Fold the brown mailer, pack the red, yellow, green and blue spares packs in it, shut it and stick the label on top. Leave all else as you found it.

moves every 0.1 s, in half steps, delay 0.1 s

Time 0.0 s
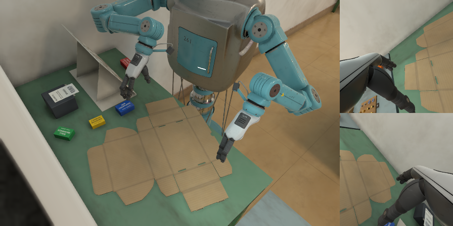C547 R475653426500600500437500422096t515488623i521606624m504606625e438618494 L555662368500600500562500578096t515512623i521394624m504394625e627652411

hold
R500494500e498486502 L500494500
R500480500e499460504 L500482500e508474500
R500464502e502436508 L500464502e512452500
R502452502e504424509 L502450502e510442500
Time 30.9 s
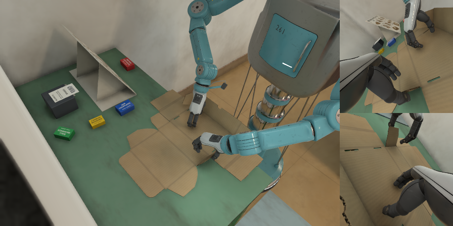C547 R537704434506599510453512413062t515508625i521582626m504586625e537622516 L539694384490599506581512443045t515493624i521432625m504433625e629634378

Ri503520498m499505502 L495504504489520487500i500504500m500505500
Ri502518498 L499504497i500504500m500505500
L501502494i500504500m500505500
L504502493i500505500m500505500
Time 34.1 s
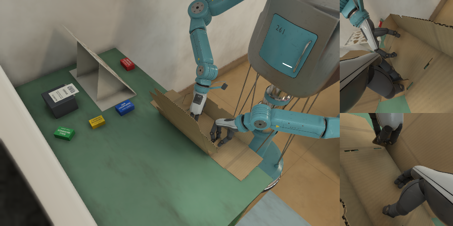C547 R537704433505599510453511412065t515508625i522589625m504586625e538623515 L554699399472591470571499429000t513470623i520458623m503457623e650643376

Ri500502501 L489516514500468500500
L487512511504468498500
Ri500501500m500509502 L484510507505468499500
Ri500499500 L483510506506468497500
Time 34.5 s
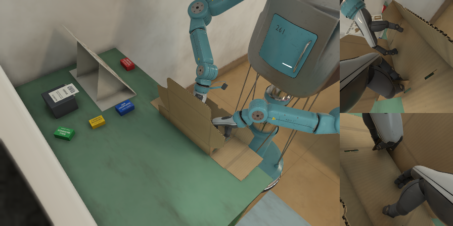C547 R537704433505599510453511412065t515508625i521590626m504586625e538623515 L552701401477590463584500446000t513470623i520458623m503457623e651649385

L482508503508468498500t508475491
Ri500498500 L482508503508466498500
Ri500498500 L482508503508466498500
Ri499497500m500510502 L482508503509468496500
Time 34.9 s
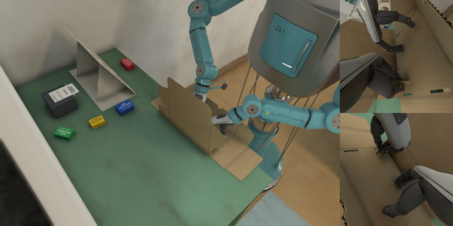C547 R537704433505599510453511412065t515508625i522589625m504585625e538623515 L549701402486592463594501467000t514470623i520458623m503457623e647653393

Ri499496500 L483508501506468497500
L483508501506470497500
Ri499495501 L486508504506474497500
Rm500511502 L491508504505484499500t509475490i498516490
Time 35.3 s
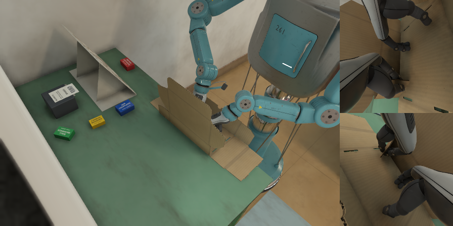C547 R537704433505599510453511412064t515508625i521588625m504585625e538623515 L546701402496593465599500489000t514470623i520458623m503457624e642654401

Ri500495501
Ri500495500
Ri500494500
hold
R503512511i500493500m500512501
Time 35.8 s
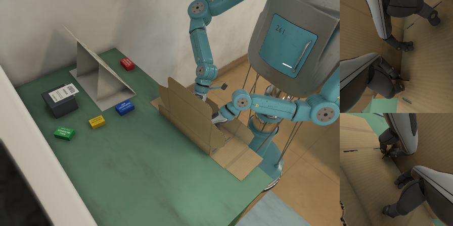C547 R537704433506599510453511412063t515508625i521588625m504585625e538623515 L545701402499594466600500495000t514469623i520458623m503456624e640655403

R503488511
R499456509i500498500
R494424506502502497500i500503500m500502500
R477420523495510497500i500504500m500492499e476454541
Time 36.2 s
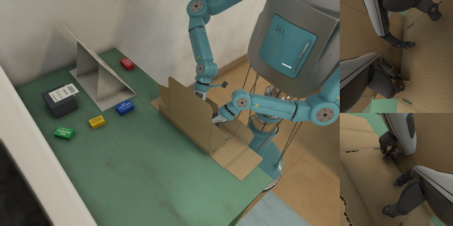C547 R537700434507599512453514413066t515508625i521581625m504595627e536620516 L544702402499594466600500495000t514469623i520458623m503457624e640655403

R449436551485520494500m500491499 Lt510475491i498518490
R424456574476528493500m500493499 L501506503
R413470584473532491500
R411490584475528492500
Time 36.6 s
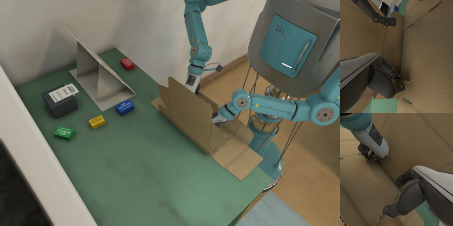C547 R528686443511599501442507419063t515508625i521585625m504587625e533613532 L544701403499594466600500495000t515470623i520458623m503457623e640655403

R410516582481520493500m500499500e514488578
R411538568488512497500e507490539
R412552543496506500500e498498496
R418552510
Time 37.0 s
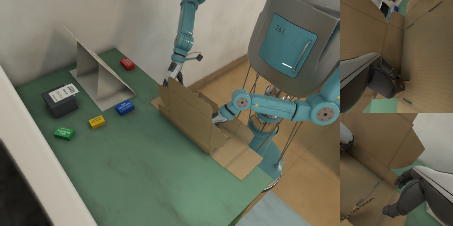C547 R509688459514598485431499428063t515508625i521585625m504586625e535611548 L545701403499594466600500495000t515470623i520458622m503457623e640654403

R425544474
R451530453
R490518446
R530512462502502501500
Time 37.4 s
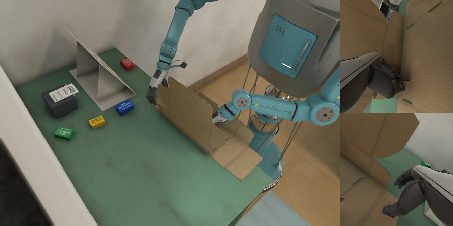C547 R494697456514598484430499428063t515508625i521585625m504586625e533612536 L544701403499594466600500495000t515470623i520458622m503457623e640655403

R549504492507502504500
R558496511509504508500
R564492514510506511500
R566492502512506512500
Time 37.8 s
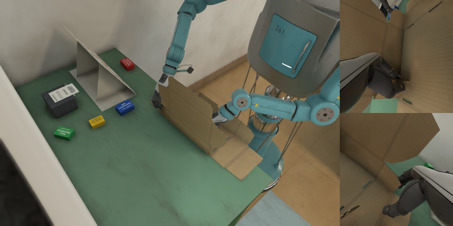C547 R503698453511599488429500430063t515508625i521586625m504586625e534616537 L544701403499594466600500495000t515470623i520458622m503457623e640655403

R565494488513506510500
R561496476513504510500e504514474
R554498467511504509500e502514462
R540498472508504507500i501498500 L503512499499502502500
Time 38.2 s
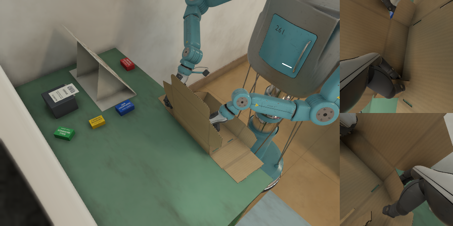C547 R516696452503600496426500433063t515508625i520587625m504586625e536620537 L545701403498594466600500495000t515470623i520459622m503457624e640655403

R522500483 L506520501498510503500
L509524501498512503500t511474490
hold
R493500508m500502500
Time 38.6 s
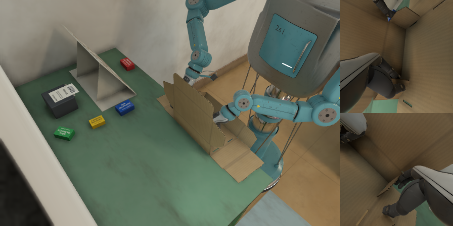C547 R521696449500600500424499435062t515508625i520586625m504585625e537622534 L545702403494593464599502489000t515470623i520458622m504458623e642655402

R479498527
R475498546495494504500i501499500
R486500555486490512500m500499500
R506502552477486519500i500500501m500499500 Lt509474490i498518489m501504498
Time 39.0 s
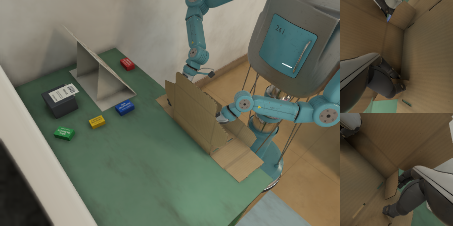C547 R518695454498600498425498434063t515508625i521585625m504586625e537620539 L545702403493593464599503489000t516470623i520458622m504458623e643655402

R520502544472486523500i500501500
R529502538471484525500
R531504537471484525500e545518569
R530504536471484525500
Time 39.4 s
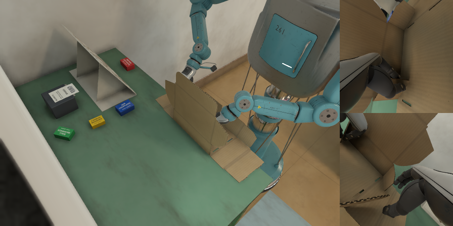C547 R521695463484596479434474429063t515508625i522586625m504585625e544623556 L545702403493593464599503488000t516470623i520458622m504458623e643655402

R528506535470484524500
R526506534472486523500
R522506529477488519500
R515506518486490512500
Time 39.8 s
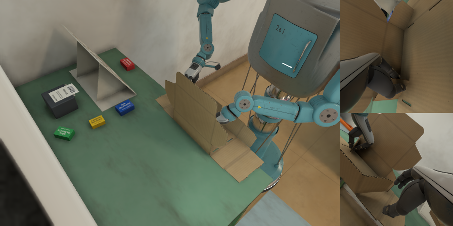C547 R526695470471586458449449431063t515508625i522586625m504585625e554627568 L545702403493593464599503489000t516470623i520458622m504458623e643655402

R507506509
hold
R498502499499500502500
hold
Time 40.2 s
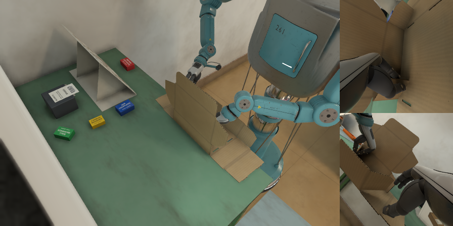C547 R529695472468581451456442432063t515508625i522586625m504585625e558628570 L545702403493593464599503489000t516470623i520458622m504458623e643655402

hold
R492500490508508491500
R488500481517514482500
R486498473523518477500
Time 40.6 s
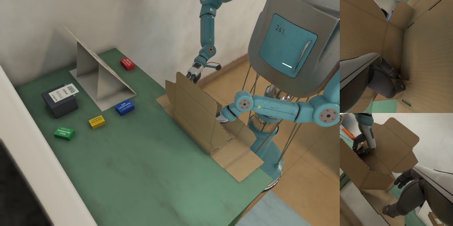C547 R528696472468582453453443432063t515508625i522586625m504585625e557628570 L545702403493593464599503489000t516470623i520458622m504458623e643655402

R484500472527520474500
R482500471530520473500e452484448
R483502469530520473500e449484440 L503514499502500497500
R482502471531520472500e456486437 L503510499505500491500
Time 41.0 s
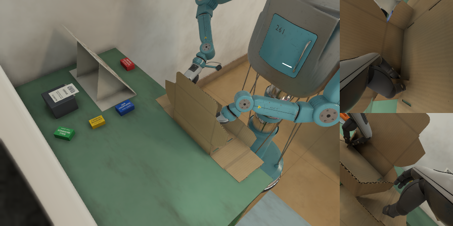C547 R525696467479594473436465432063t515508625i522586625m504585625e550627562 L545702403493593464599503489000t516470623i520458622m504458623e643655402

R485504470531520472500e463492432 L502504501507502488500
R493502461526518476500e471498427
R504504454521514480500e479504425 L502504501505500496500
R518502450512508488500e490512434
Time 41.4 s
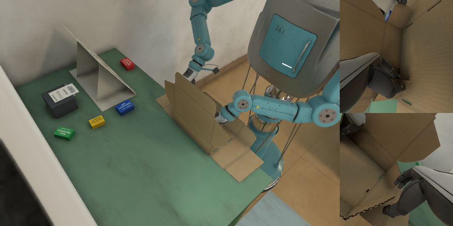C547 R523697460495600495422493438063t515508625i522586625m504585625e542625548 L545702403498594466599498487000t516470623i520458622m504458623e641654401

R524504451i499500500e498516448 L502506501
R517504468m501501500 L507512504499508506500t508474490i497519488
L513516505496514511500
R501500498 L513516505
